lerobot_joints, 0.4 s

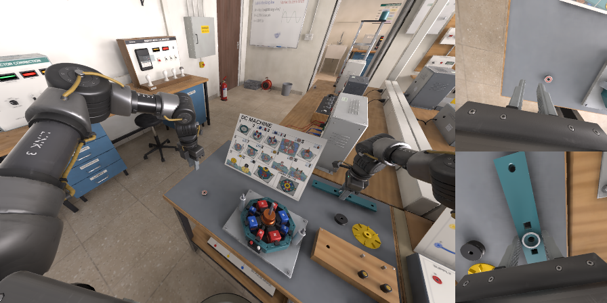R joints 90 29 -125 47 -62 23 -135, 644 -431 25, 0 0 -100, 93 -36 0, 42. L joints 109 26 -125 89 -64 17 -53, 582 260 136, 0 0 -100, -41 -91 0, 24. Torso joints 726. Base. Camera 135 16 632, 75 15 -65, 19 -98 0
{"right_j1.pos": 89.9, "right_j2.pos": 29.1, "right_j3.pos": -125.4, "right_j4.pos": 47.1, "right_j5.pos": -62.0, "right_j6.pos": 23.3, "right_j7.pos": -134.6, "right_grip.pos": 38, "left_j1.pos": 108.8, "left_j2.pos": 25.9, "left_j3.pos": -125.2, "left_j4.pos": 88.7, "left_j5.pos": -63.7, "left_j6.pos": 17.4, "left_j7.pos": -52.7, "left_grip.pos": 22, "t1.pos": 726.3, "forward.pos": 0.0, "left.pos": 0.0, "turn_left.pos": 0.0}

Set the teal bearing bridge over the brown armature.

{"right_j1.pos": 97.8, "right_j2.pos": 39.0, "right_j3.pos": -118.9, "right_j4.pos": 73.4, "right_j5.pos": -68.2, "right_j6.pos": 12.7, "right_j7.pos": -123.3, "right_grip.pos": 29, "left_j1.pos": 108.8, "left_j2.pos": 25.9, "left_j3.pos": -125.2, "left_j4.pos": 88.7, "left_j5.pos": -63.7, "left_j6.pos": 17.4, "left_j7.pos": -52.7, "left_grip.pos": 22, "t1.pos": 726.4, "forward.pos": 0.0, "left.pos": 0.0, "turn_left.pos": 0.0}
